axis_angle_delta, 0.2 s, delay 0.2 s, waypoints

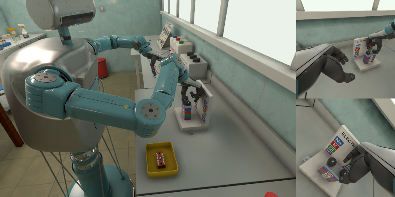R 581 -25 129, -1 -1 -100, 99 10 -1, 29, tips 2 12 124, 15 69 125, 7 43 74. L 465 183 193, 0 -64 -77, -100 0 0, 43, tips 15 -17 125, 21 -75 125, 4 -76 126. Base. Camera 352 -694 561, 3 86 -51, 100 -8 -6

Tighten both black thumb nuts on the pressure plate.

right position: -1.7 4.6 0.0; rotation: 0.04 -0.07 1.00 9.6; gripper: 1.8; thumb: 1.5 1.3 0.1; index: 0.1 0.1 0.0; middle: 0.0 0.0 0.0
left position: 0.0 0.2 -0.1; rotation: -0.89 -0.46 0.03 0.5; gripper: 4.5; thumb: 0.0 0.1 0.0; index: 0.0 0.0 0.0; middle: 0.0 -0.1 0.0
base: 0.0 0.0 0.1
